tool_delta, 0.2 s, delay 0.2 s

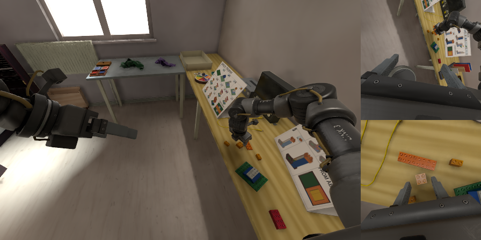R 351 636 521, 37 90 21, 51 -1 -86, 52. L -156 250 226, 54 74 40, 84 -41 -37, 110. Base. Camera 699, 0 67 74, 100 0 0

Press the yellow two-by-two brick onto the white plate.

R497501507501500500500 L499501500 B500500500
